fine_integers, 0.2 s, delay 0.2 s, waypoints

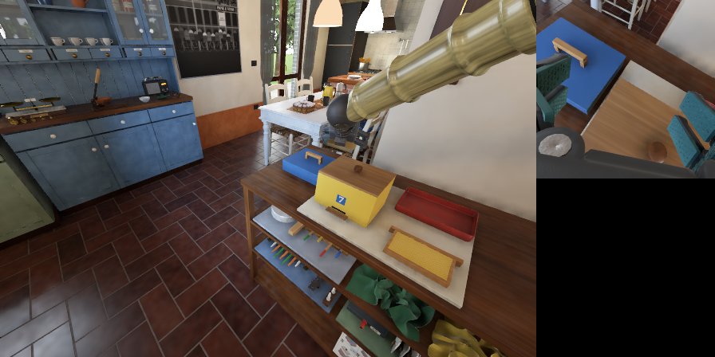R 874 12 245, 76 -9 -64, -12 -99 -1, 112. Base. Camera 133 31 540, 78 29 -55, 35 -94 0
87428,1239,24541,27971,-1744,13131,11166,0,0,0

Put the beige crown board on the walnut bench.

79938,-4871,25154,29025,2034,13480,11167,-25,0,4
